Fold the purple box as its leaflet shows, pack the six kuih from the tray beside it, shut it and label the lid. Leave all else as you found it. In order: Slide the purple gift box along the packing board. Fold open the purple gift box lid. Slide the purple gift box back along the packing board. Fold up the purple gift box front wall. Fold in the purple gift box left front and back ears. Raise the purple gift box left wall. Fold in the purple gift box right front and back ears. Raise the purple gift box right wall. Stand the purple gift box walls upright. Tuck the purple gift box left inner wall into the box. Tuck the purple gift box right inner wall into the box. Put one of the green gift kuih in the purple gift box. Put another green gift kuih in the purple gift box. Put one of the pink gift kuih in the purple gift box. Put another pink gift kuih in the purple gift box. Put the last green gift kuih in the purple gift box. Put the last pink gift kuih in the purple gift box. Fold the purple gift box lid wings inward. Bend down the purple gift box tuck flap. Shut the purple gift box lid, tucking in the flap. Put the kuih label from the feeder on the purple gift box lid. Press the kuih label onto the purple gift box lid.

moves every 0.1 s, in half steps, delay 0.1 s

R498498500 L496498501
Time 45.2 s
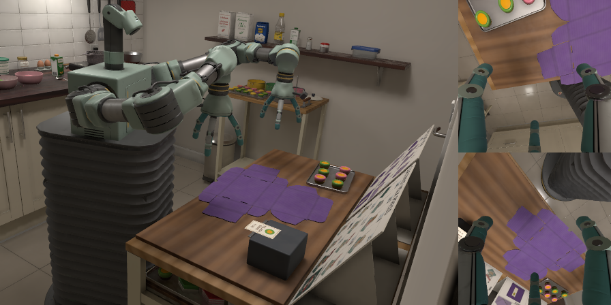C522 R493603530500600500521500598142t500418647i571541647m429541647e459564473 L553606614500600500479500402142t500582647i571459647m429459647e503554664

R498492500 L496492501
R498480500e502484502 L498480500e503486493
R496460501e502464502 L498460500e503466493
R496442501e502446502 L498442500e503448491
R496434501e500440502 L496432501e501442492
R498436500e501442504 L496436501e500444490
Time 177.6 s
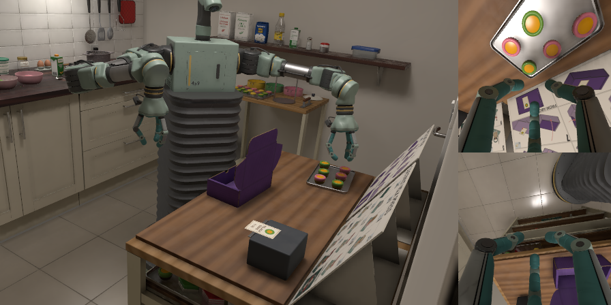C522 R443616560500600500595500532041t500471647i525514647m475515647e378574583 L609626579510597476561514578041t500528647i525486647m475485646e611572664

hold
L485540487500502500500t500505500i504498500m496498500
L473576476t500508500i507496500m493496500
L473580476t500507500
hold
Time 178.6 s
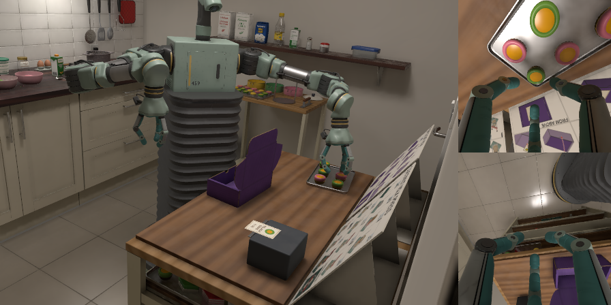C522 R443616560500600500595500532041t500471647i525514647m475515647e378574583 L606637575509597476561513578057t500537647i532482647m468482646e608578660

hold
L497498501
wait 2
L502512501
L503528499
L503548499
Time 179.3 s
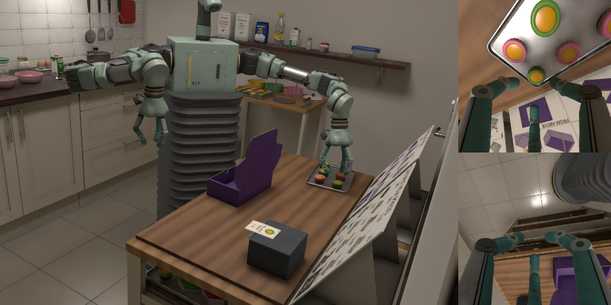C522 R443616560500600500595500532041t500471647i525514647m475515647e378574583 L606638575509597476561513578057t500537647i532482647m468482646e608578660

L500556500
L499554502
L499542502
L499522502
hold
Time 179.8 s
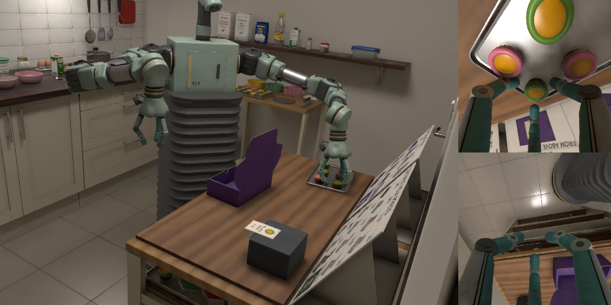C522 R443616560500600500595500532041t500471647i525514647m475515647e378574583 L606650575509597476561513578057t500537647i532482647m468482646e607584659

hold
hold
Lt500492500i493504500m507504500
Lt500488500i489506500m510506500
Lt500488500i489506500m510506500
Lt500489500i490506500m510506500
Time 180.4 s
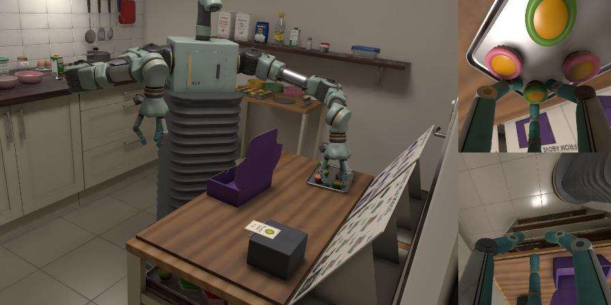C522 R443616560500600500595500532041t500471647i525514647m475515647e378574583 L606650575509597476561513578041t500528647i525486647m475485647e607585659

Lt500498498i497502498m503502498
Lt500496497i493504496m507504496
Lt500495496i492505495m508505495
Lt500495498i493504497m507504497
hold
hold
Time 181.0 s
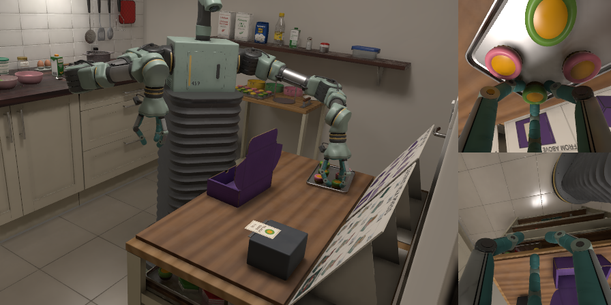C522 R443616560500600500595500532041t500471647i525514647m475515647e378574583 L606650575509597476561513578036t500526646i522487646m477487646e607585659

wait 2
L498492503
L499484502
L498464503
L496438502t500498499i497502498m503502499
L475426512
L438434528
